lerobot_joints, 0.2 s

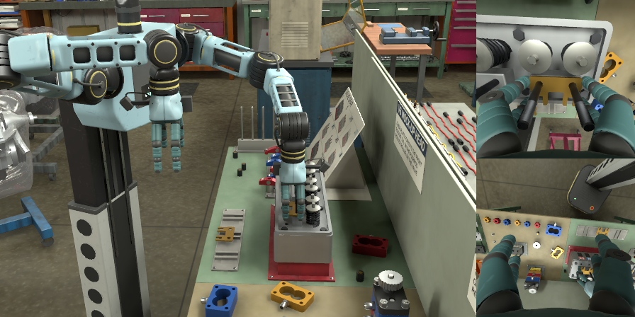R joints 1 111 16 133 -63 87 109, 330 -291 399, 0 0 -100, -44 90 0, 112, tips 19 -66 131, 19 66 131, -19 66 131, -19 -66 131. L joints 78 6 -96 65 -99 78 -7, 509 -15 168, 0 0 -100, 37 -93 0, 71, tips 19 44 131, 19 -43 131, -19 -43 131, -19 41 131. Torso joints 846. Base. Camera 896 -1171 831, -39 83 -40, 91 41 -2
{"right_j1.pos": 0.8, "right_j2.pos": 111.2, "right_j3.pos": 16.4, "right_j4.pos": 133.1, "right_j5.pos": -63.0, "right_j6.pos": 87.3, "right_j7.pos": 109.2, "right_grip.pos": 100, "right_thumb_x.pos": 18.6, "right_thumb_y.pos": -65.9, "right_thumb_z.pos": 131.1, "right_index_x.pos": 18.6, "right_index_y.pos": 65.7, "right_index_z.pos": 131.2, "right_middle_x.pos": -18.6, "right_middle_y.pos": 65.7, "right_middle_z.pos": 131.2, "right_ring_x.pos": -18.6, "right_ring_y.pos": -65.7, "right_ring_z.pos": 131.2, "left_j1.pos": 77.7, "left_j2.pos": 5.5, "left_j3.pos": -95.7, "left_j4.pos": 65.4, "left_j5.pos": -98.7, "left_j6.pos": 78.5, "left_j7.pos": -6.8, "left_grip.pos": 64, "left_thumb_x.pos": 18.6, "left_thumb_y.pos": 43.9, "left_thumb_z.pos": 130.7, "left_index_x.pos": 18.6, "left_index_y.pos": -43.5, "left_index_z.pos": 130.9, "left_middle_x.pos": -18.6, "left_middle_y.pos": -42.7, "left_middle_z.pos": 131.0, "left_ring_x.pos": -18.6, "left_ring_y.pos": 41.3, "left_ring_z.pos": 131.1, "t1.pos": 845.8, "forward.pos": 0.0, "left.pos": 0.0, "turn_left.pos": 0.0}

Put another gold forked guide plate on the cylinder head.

{"right_j1.pos": 0.8, "right_j2.pos": 111.2, "right_j3.pos": 16.4, "right_j4.pos": 133.1, "right_j5.pos": -63.0, "right_j6.pos": 87.3, "right_j7.pos": 109.2, "right_grip.pos": 100, "right_thumb_x.pos": 18.6, "right_thumb_y.pos": -65.8, "right_thumb_z.pos": 131.2, "right_index_x.pos": 18.6, "right_index_y.pos": 65.7, "right_index_z.pos": 131.2, "right_middle_x.pos": -18.6, "right_middle_y.pos": 65.7, "right_middle_z.pos": 131.2, "right_ring_x.pos": -18.6, "right_ring_y.pos": -65.7, "right_ring_z.pos": 131.2, "left_j1.pos": 77.6, "left_j2.pos": 5.5, "left_j3.pos": -95.7, "left_j4.pos": 65.3, "left_j5.pos": -98.7, "left_j6.pos": 78.5, "left_j7.pos": -6.8, "left_grip.pos": 70, "left_thumb_x.pos": 18.6, "left_thumb_y.pos": 48.2, "left_thumb_z.pos": 130.7, "left_index_x.pos": 18.6, "left_index_y.pos": -47.8, "left_index_z.pos": 130.9, "left_middle_x.pos": -18.6, "left_middle_y.pos": -47.0, "left_middle_z.pos": 131.0, "left_ring_x.pos": -18.6, "left_ring_y.pos": 45.6, "left_ring_z.pos": 131.1, "t1.pos": 845.8, "forward.pos": 0.1, "left.pos": -0.1, "turn_left.pos": 0.0}
